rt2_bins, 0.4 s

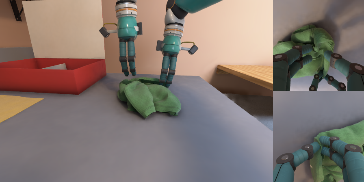R 598 -28 837, -18 11 -98, -98 -2 18, 0, tips 0 -6 143, 12 9 145, -12 9 145. L 574 84 883, 0 -7 -100, 100 1 0, 21, tips 0 19 145, 12 -19 147, -12 -19 146. Base. Head 8 22. Camera 190 13 965, 92 13 -37, 14 -99 0

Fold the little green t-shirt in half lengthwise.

0 128 128 128 128 128 128 255 128 128 128 128 128 128 128 128 128 125 123 111 126 128 128 219 128 131 130 128 127 129 128 128 129 128 128 128 128 128
